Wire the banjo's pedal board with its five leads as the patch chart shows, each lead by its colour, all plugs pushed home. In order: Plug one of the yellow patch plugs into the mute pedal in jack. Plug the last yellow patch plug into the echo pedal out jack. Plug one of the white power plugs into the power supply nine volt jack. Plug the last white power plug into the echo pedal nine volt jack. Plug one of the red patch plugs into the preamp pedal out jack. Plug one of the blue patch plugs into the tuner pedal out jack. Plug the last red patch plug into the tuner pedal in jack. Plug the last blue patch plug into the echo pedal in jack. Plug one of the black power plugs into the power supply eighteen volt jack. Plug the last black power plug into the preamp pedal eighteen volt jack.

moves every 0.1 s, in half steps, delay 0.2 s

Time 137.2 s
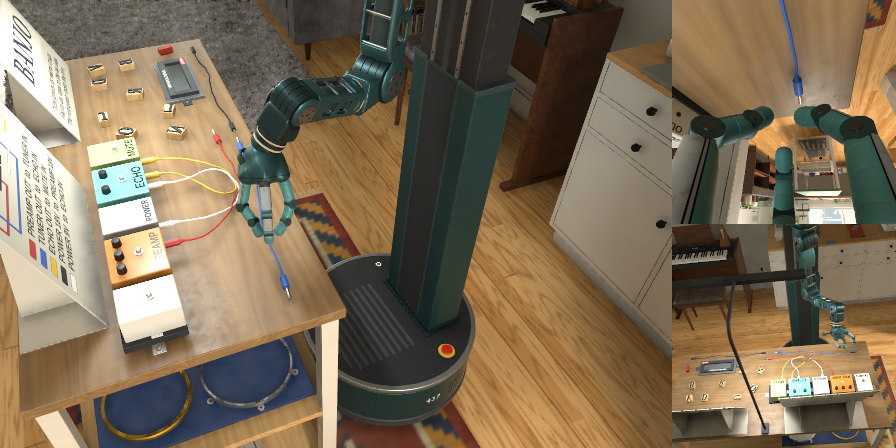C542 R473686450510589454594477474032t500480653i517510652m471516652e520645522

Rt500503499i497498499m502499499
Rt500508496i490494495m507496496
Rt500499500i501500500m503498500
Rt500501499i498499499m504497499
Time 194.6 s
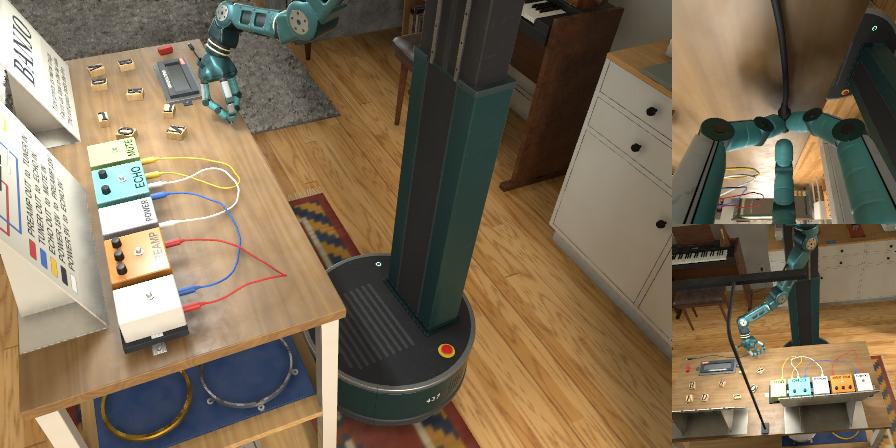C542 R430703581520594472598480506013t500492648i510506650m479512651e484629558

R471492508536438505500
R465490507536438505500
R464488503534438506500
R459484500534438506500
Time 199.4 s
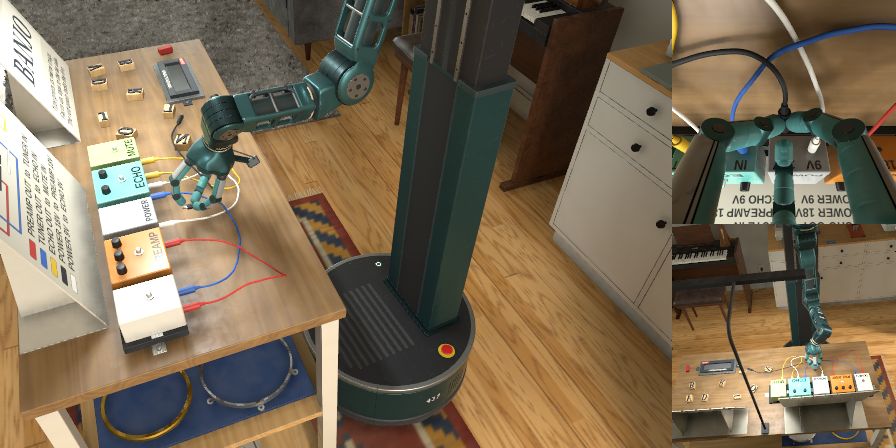C542 R427698487458589482492477403013t500492648i510506650m479512651e503641514

hold
Rm494503501
Rm483510502
Rm479512504
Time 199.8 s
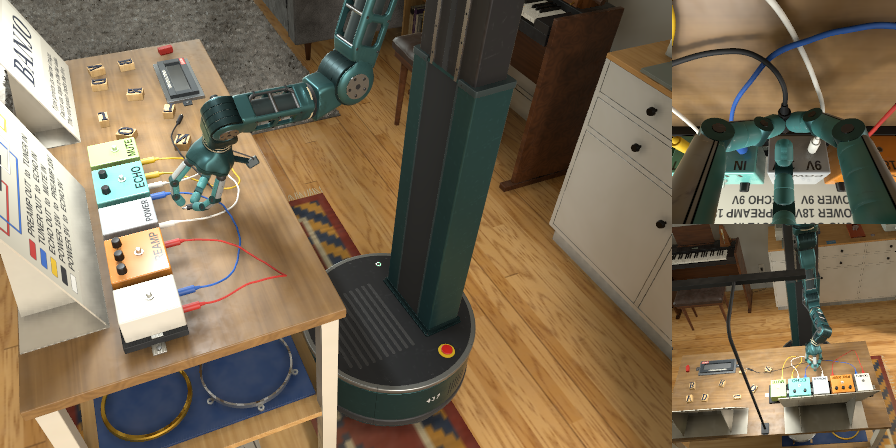C542 R427698487458589482492477403013t500492648i510506650m479512651e503641514

Rm479512503
Rm478512500
Rm478513498
Rm478513496
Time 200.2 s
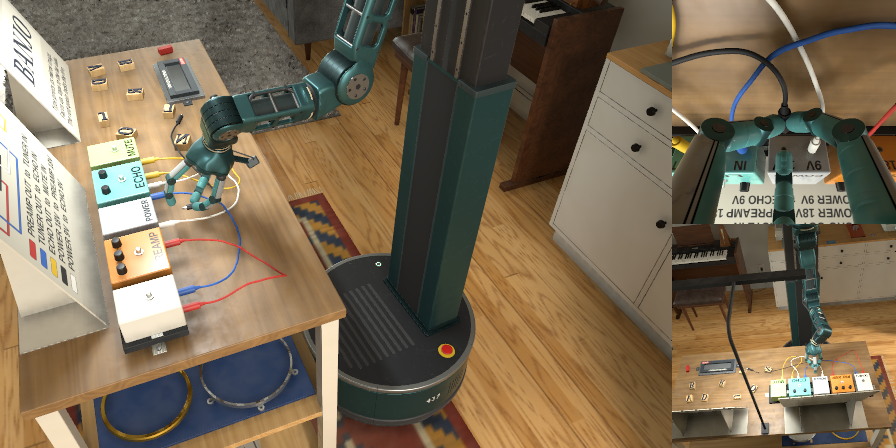C542 R427698487458589482492477403030t500492648i510506650m456525655e503641514

Rm478512494
Rm479512492
Rm479512490
Rm482510490
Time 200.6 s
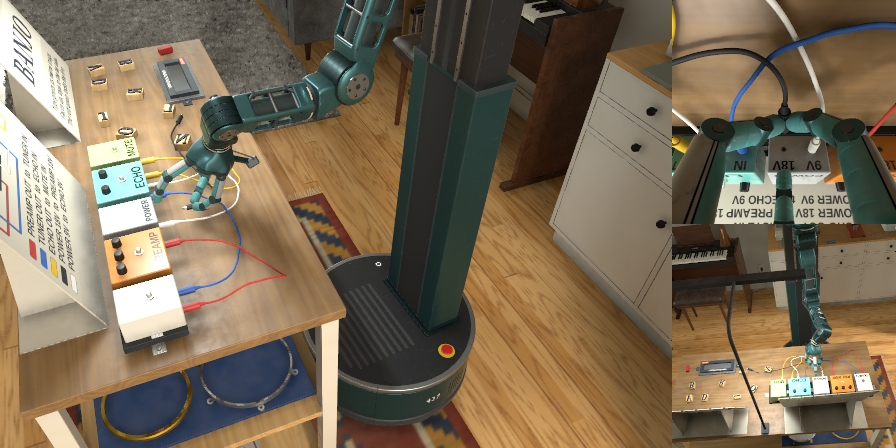C542 R427698487458589482492477403050t500492648i510506650m430540651e503641514

hold
R493504496
R463502483
R433502472
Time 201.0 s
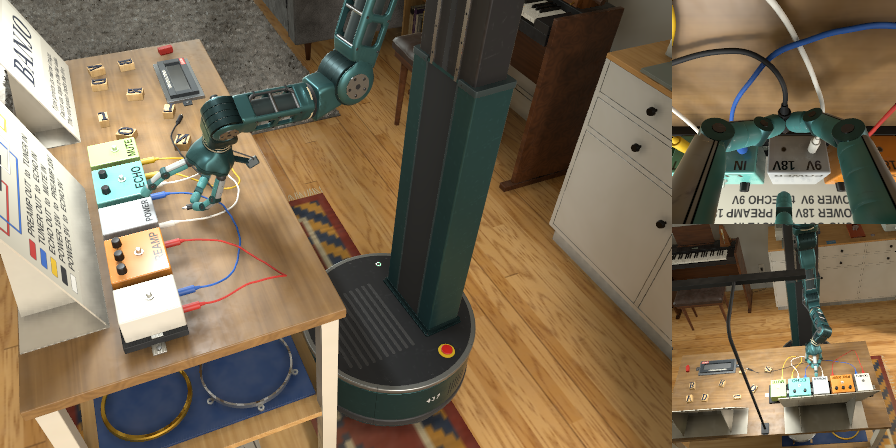C542 R427698487458589482492477403065t500492648i510506650m410552640e503641514

R436502475
R461504485
R482504492
R488502495
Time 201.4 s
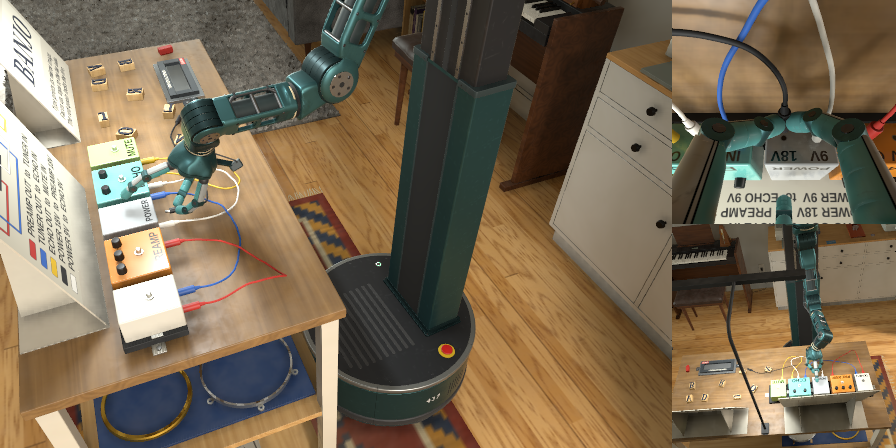C542 R417698483458589482492477403066t500492648i510506650m409552640e493637508

hold
hold
hold
hold
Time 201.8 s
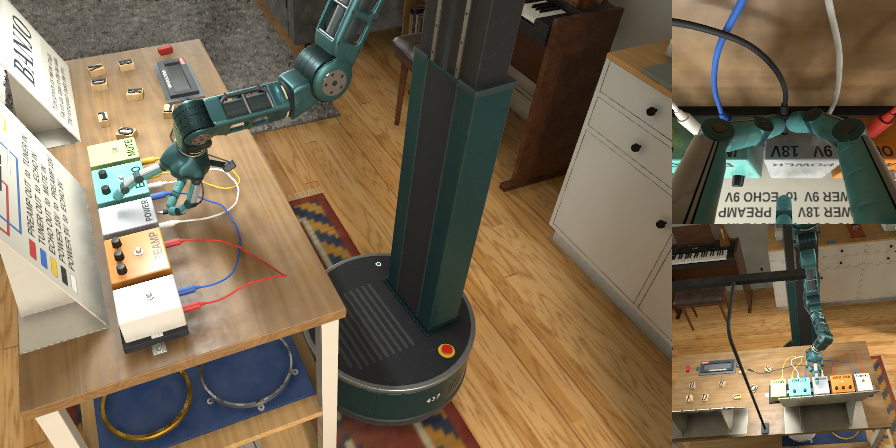C542 R416697482458589482492477403066t500492648i510506650m409552640e492636508

hold
hold
hold
hold
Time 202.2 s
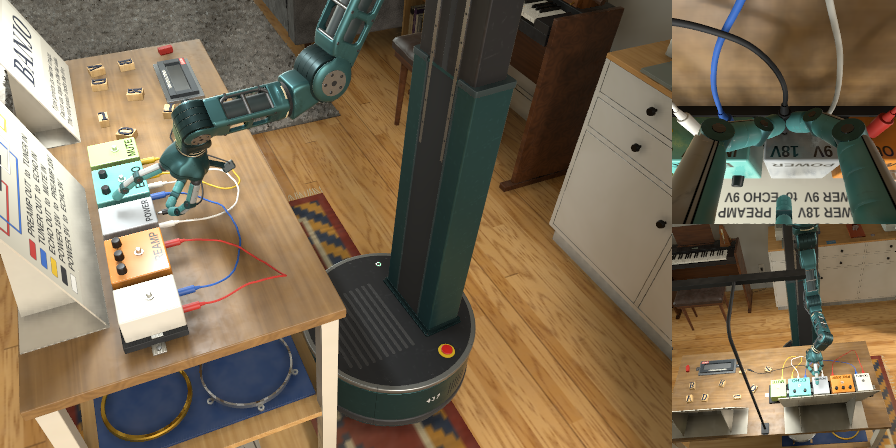C542 R415697482458589482492477403066t500492648i510506650m409552640e492636508

hold
hold
hold
hold
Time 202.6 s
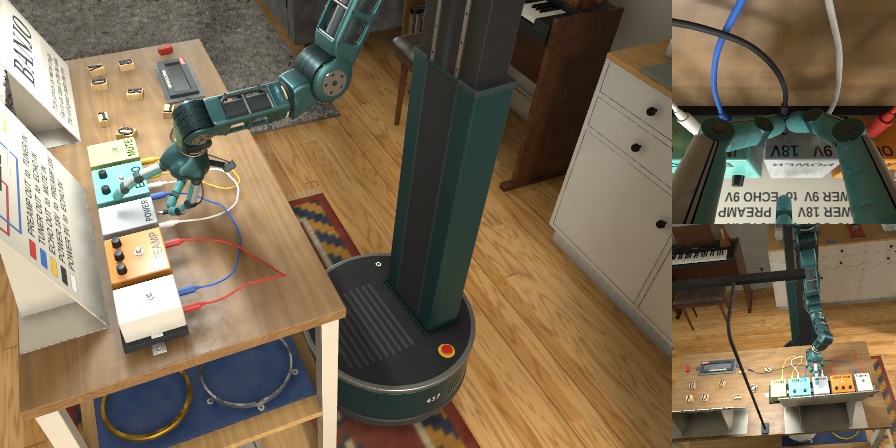C542 R416697482458589482492477403066t500492648i510506650m409552640e492636508

hold
hold
R493506496
R488508495
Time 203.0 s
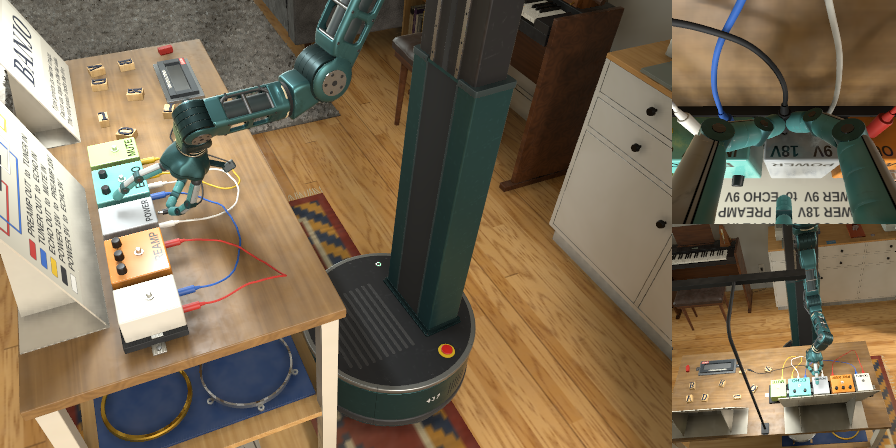C542 R416697482458589482492477403066t500492648i510506650m409552640e492636508

R484506494
R484506494
R483504492
R483504492499500502500
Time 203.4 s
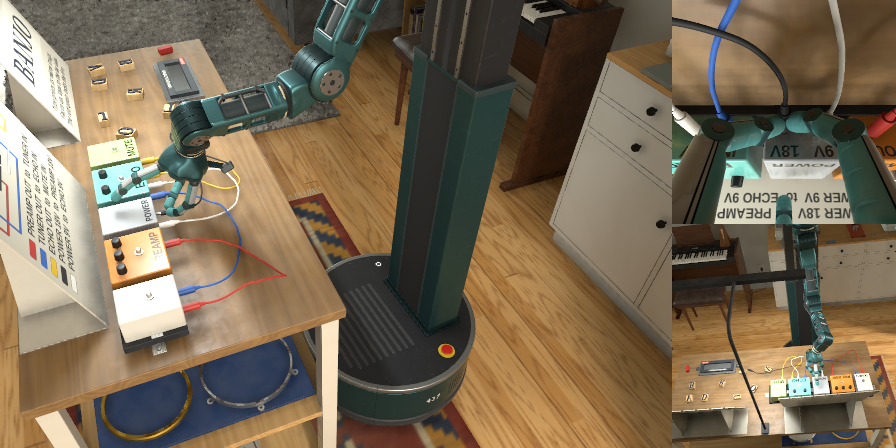C542 R414698482459589483492477403066t500492648i510506650m409552640e490635507

R483504492
hold
hold
hold
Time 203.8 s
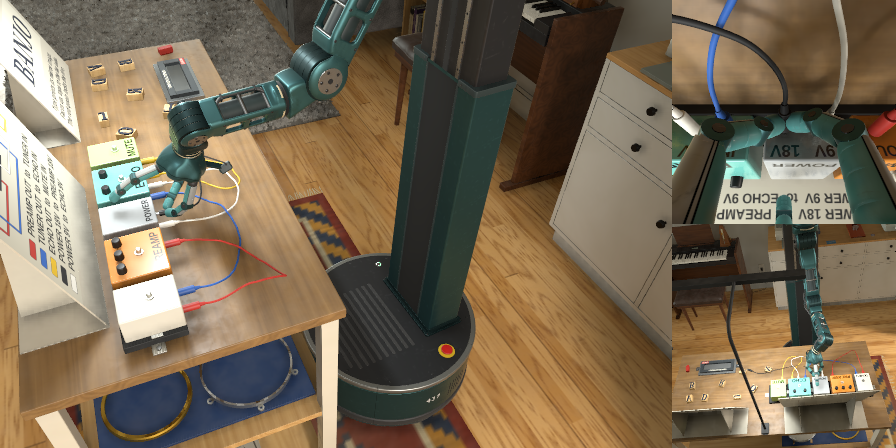C542 R414698481458589482492477403066t500492648i510506650m409552640e489635506

hold
hold
R483502492
R481502490
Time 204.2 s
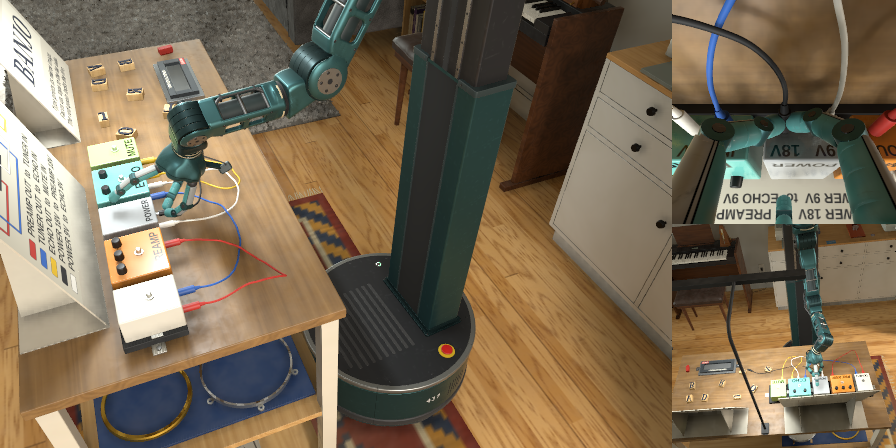C542 R414698481458589482492477403066t500492648i510506650m409552640e489635506

R479502489499500504500
R476502488
R476502488
hold
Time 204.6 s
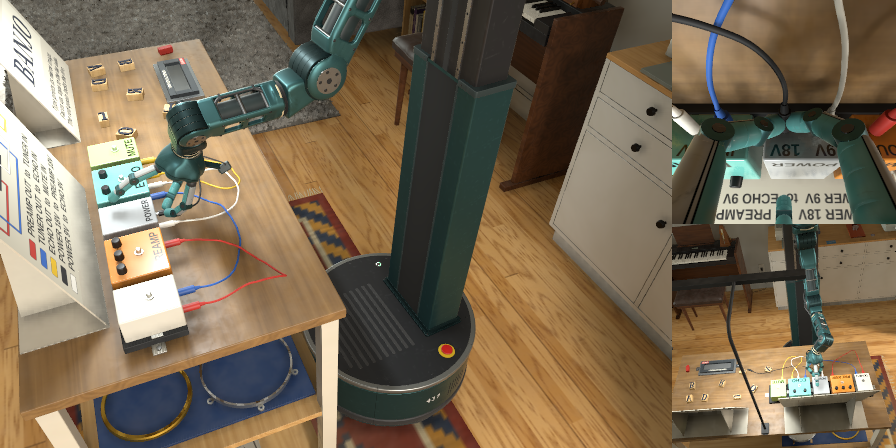C542 R413698481458589483492478403066t500492648i510506650m409552640e489635506

hold
hold
R474502488497500505500
R472502487
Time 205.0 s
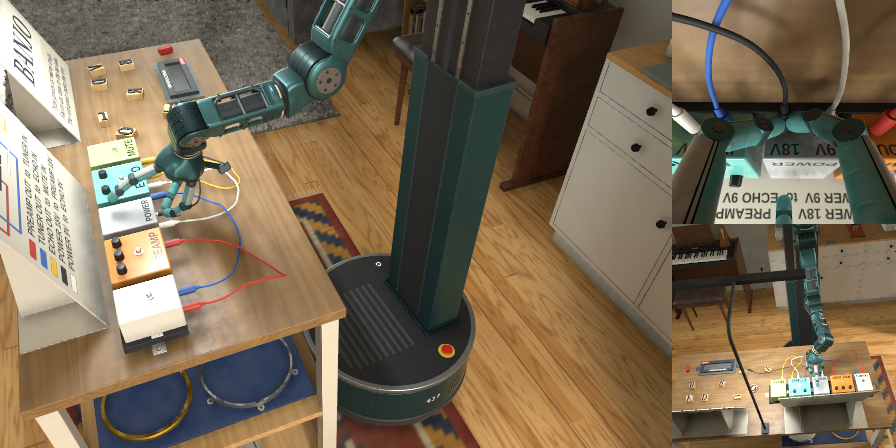C542 R413698481458589483492478403066t500492648i510506650m409552640e488634506

R469500485
R474504488
R472504487
R470504487
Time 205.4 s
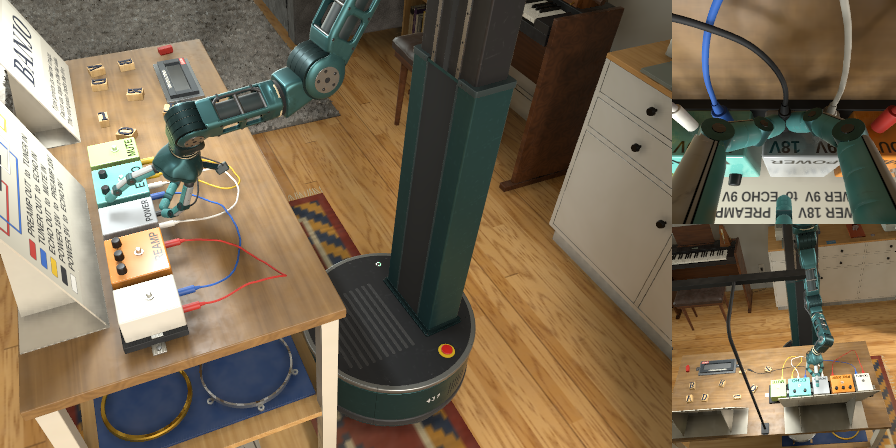C542 R412697481458589483492477403066t500492648i510506650m409552640e488634505

hold
hold
R474504488
R479504489499500502500
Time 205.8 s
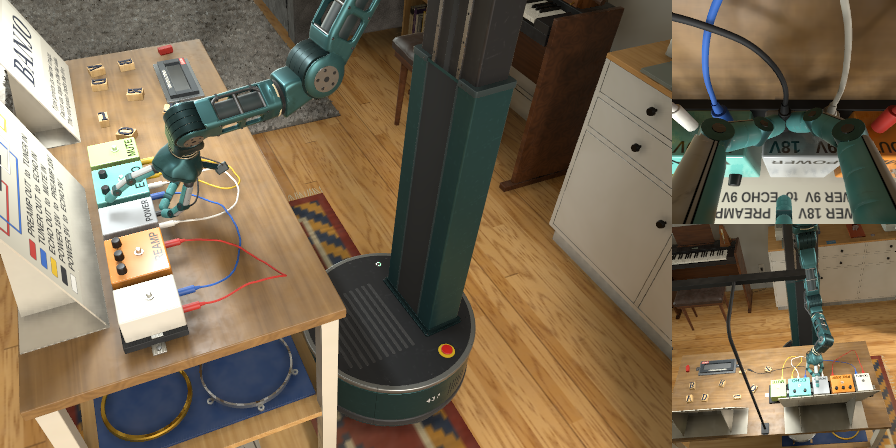C542 R412697481458589483492477403066t500492648i510506650m409552640e487633505

R481504490
R486504493
R488506495499500502500
R491506496500500500500
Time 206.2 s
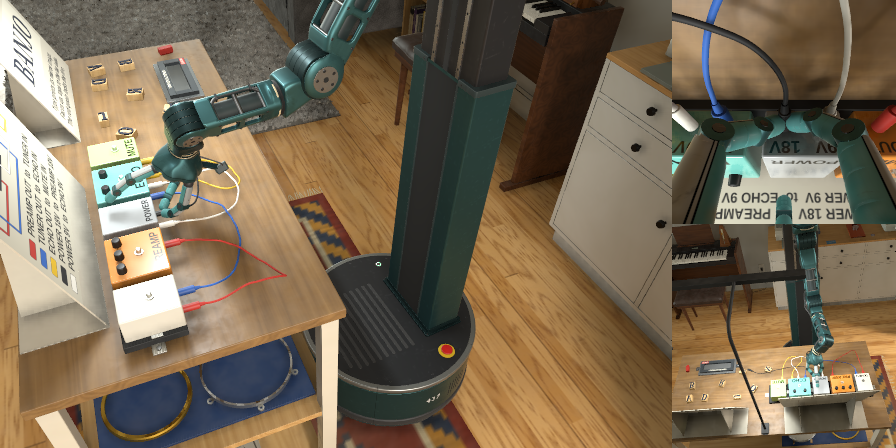C542 R412697481458589483492477403066t500492648i510506650m409552640e488634506

R493506496
hold
hold
Rt500492499i498499495m493504495
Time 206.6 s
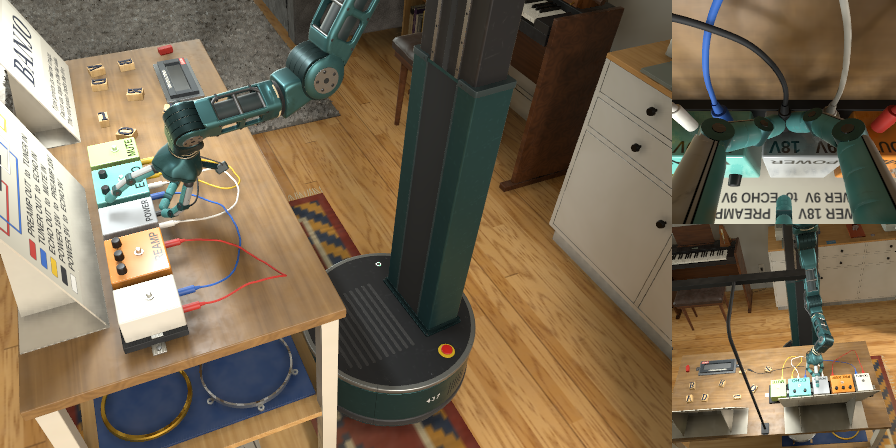C542 R412697481459589483492478403066t500492648i510506650m409552640e488634506

Rt500487498i509505499
Rt500489497i509505499m494504496
Rt500488499i509505498m496502497
Rt500497504i507504502
Rt500500506i503501504
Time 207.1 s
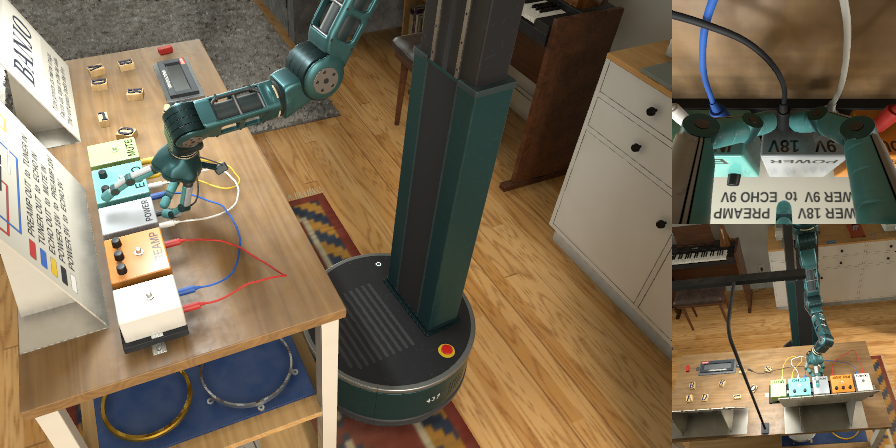C542 R412697480458589482492477403084t500481645i516510648m402557635e488634506

Ri499499504
Ri495497503
Rt500501501i493496502
Rt500500501i499499502
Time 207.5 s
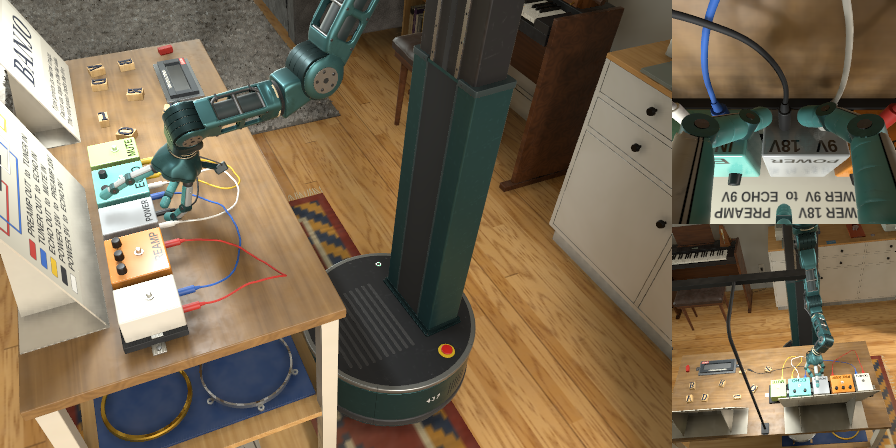C542 R412697481458589482492477403089t500479651i519511651m401557634e488634506

Ri502501500
Rt500499501
R496500499t500502500i500500499m525485517
R500474508t500502500m533481519
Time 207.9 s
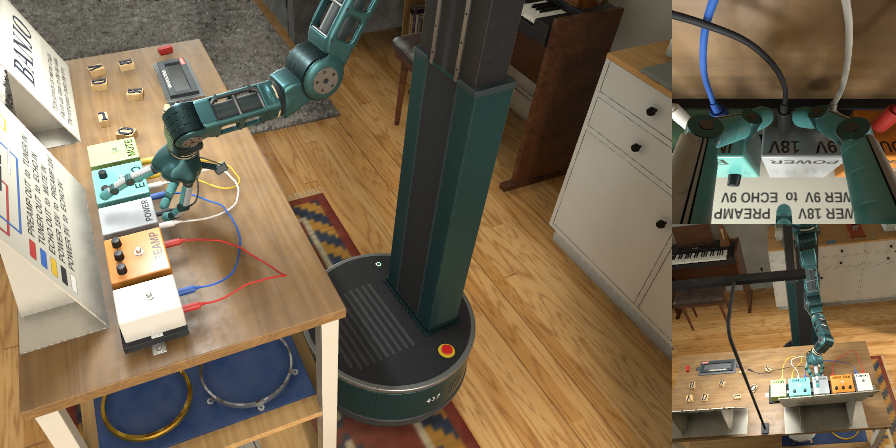C542 R412697480458589482492477403087t500479652i517510653m401557634e488634506

R504448524500502500500m532481515
R504434555499510498500m520488505
R496436582498522499500m513493501
R490458587492540502500m511494500
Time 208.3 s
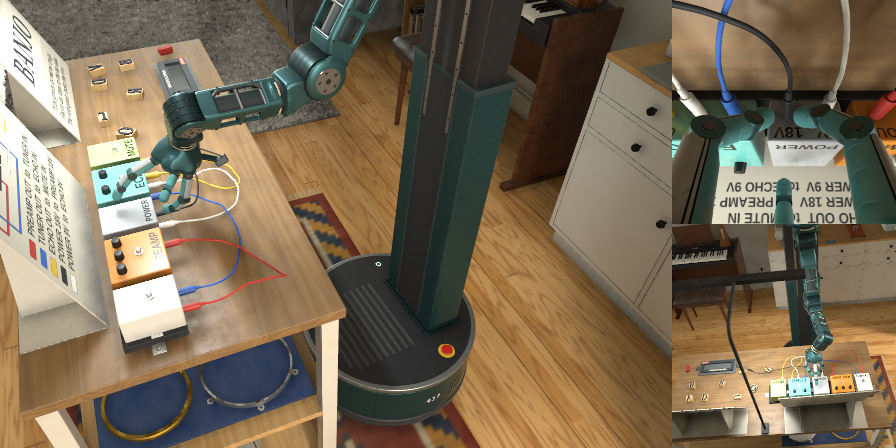C542 R413690484458589483491477403061t500481652i517510652m433539652e490636509

R482484583485556506500m511494500
R480502573478562512500m511494500
R480508565475562515500m511494500
R483510556473562515500m511494500
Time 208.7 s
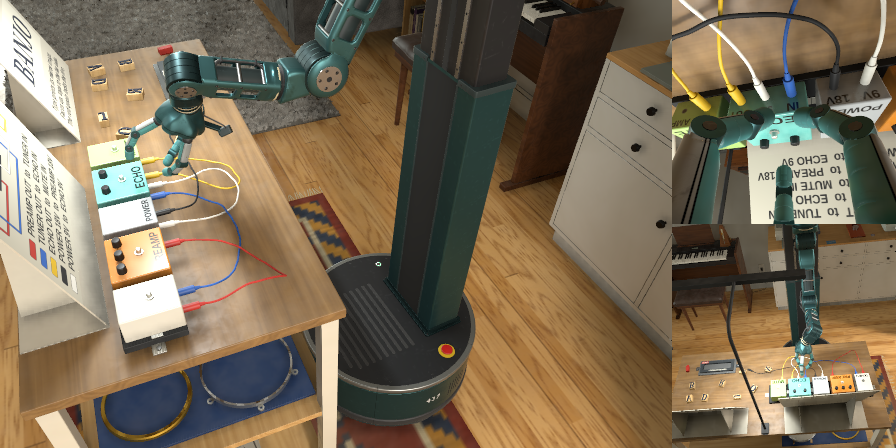C542 R411681502452587490463469412050t500481652i517510652m447531652e490637515

R484512552471564514500m511494500
R485512547470564512500m510494500
R486510541471562509500m510494500
R485508537471562508500m510494500
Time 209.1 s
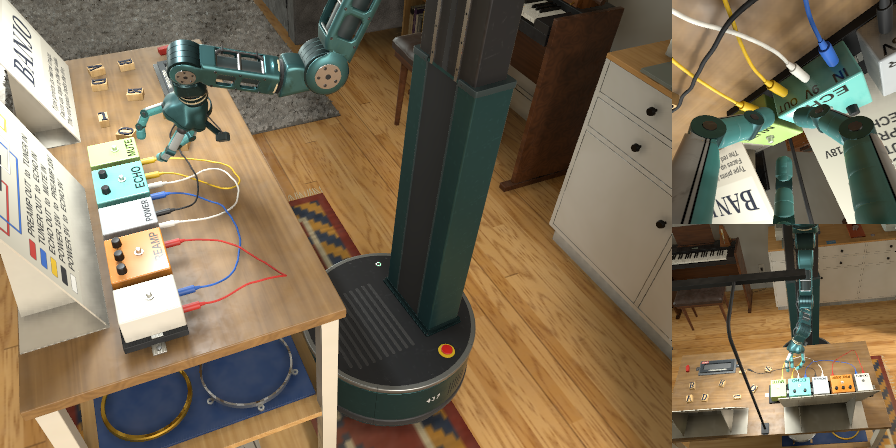C542 R408682514440580498435449444040t500481652i517510652m460523652e491638520

R485508537470562506500m510494500
R487508536470564504500m510494500
R488508534471564499500m510494500
R486506533470562497500m510494500
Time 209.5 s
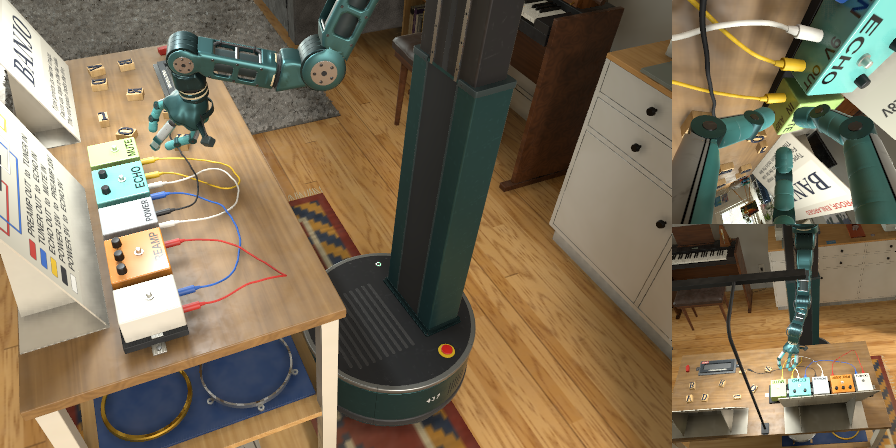C542 R405683522437577509422438489031t500481652i517510652m471517652e490638523

R484504533470562495500t500503499i496498499m502499499
R486502535471564491500t500510496i487493494m509495495
R487500536472564489500t500500501i500500501m503498500
R488500540474562486500t500502500i497498499m506497499
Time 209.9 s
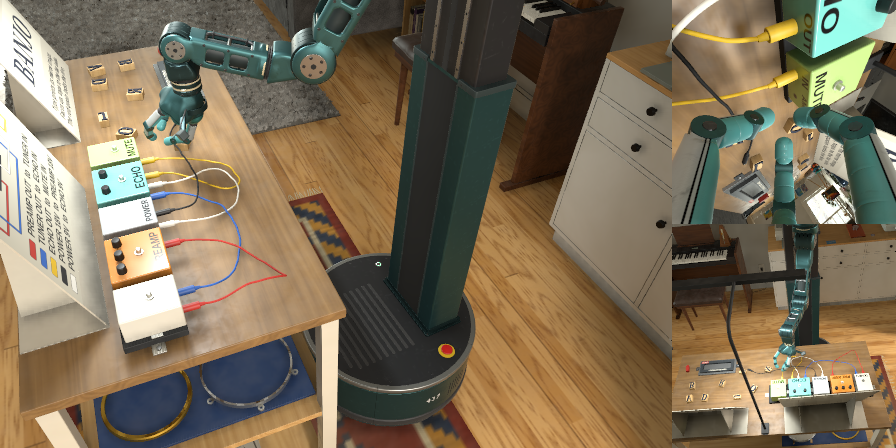C542 R404684530446582519427443537022t500482652i515509652m480512652e484635526

R490498542473562484500t500494502i507504503m500500503
R493492545473562484500
R494490549476564486500
R495490553479566491500
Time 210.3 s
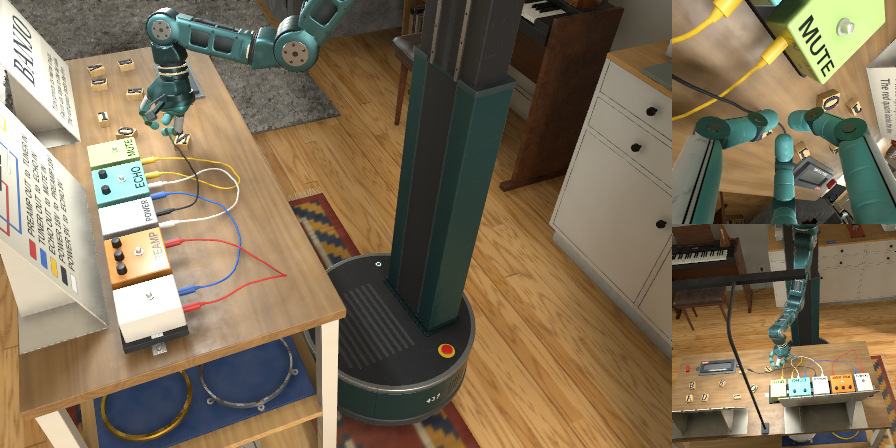C542 R403683538464590523448460576016t500483652i513508651m484509652e476630532

R497494552485566498500
R496502549489568505500
R493506543494568510500
R490510540499568513500
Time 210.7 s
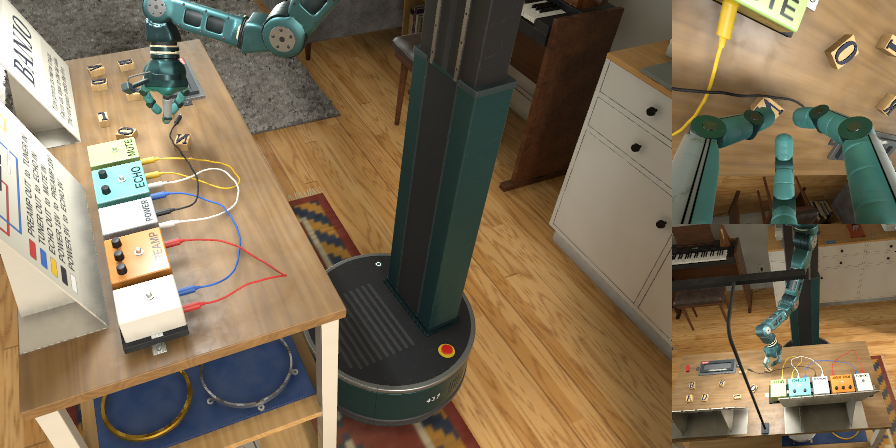C542 R403680549480595524488474596021t500481652i516509652m484509653e474628538

R487512538502568514500
R487516538504568514500
R487516538505568513500
R487518536507568513500
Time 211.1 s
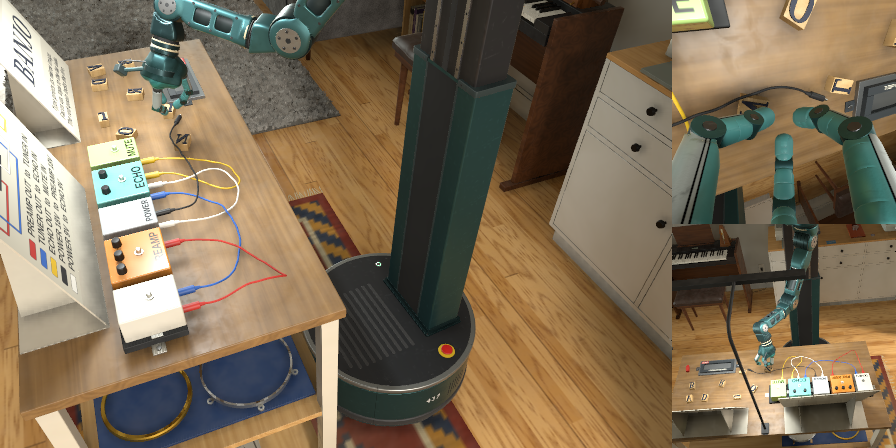C542 R402682557485594531537476590021t500481652i516509652m484509653e478631539

R487518536509568512500
R488520532511564510500
R485520531510560508500
R486526526508544506500
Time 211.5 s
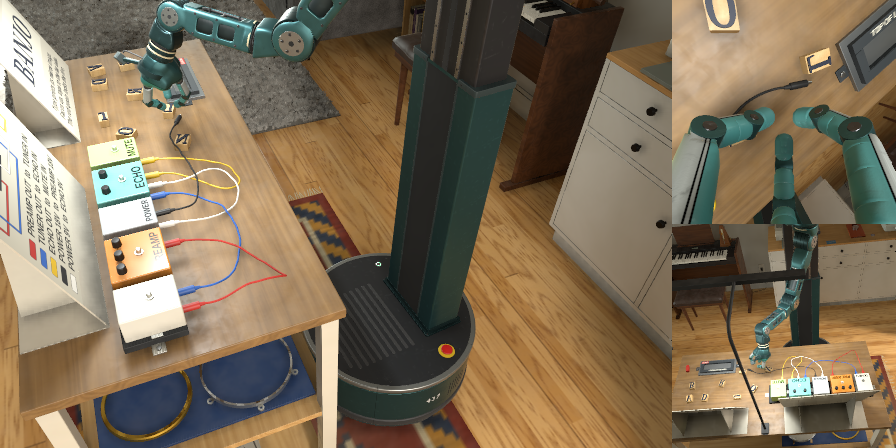C542 R400685566496591540576477560021t500481652i516509652m484509653e477630537

R490530523507528502500
R494524516504512501500
hold
hold
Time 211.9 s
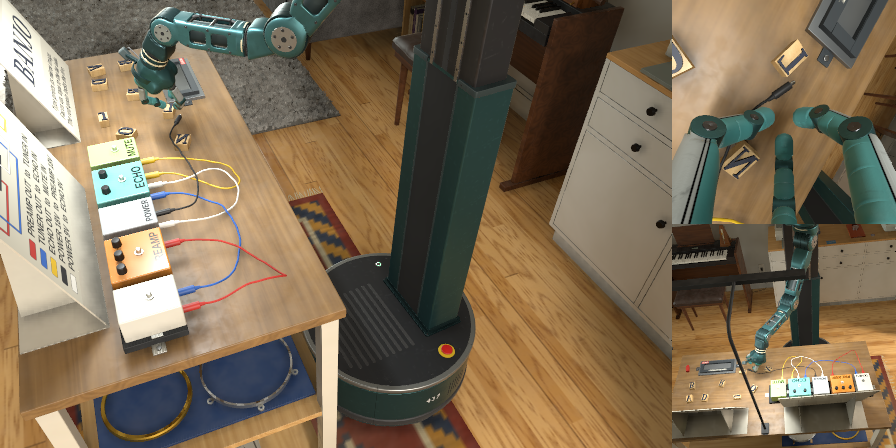C542 R399689571505589545591477536021t500481652i516509652m484509653e473628537

hold
R496506499500500500500
R494514500e517520502
R494530500e517534502
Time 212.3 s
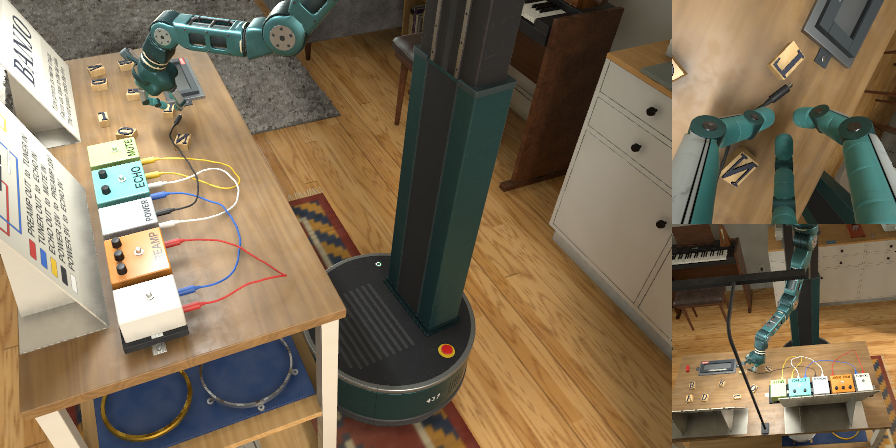C542 R399689572505589545591477535021t500481652i516509652m484509653e474628537

R496538499e517546502
R496534499e517544502
R496520499e517530504
hold
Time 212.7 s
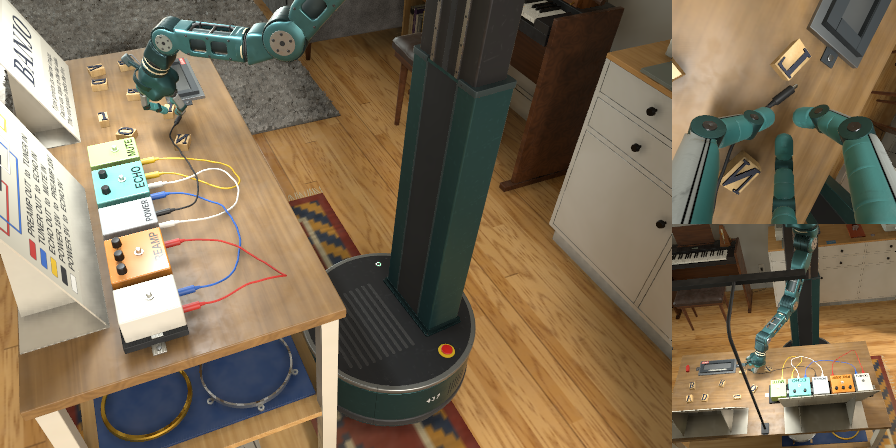C542 R399694572505589545591477535021t500481652i516509652m484509653e474633537

hold
hold
hold
R494518518
R493532537
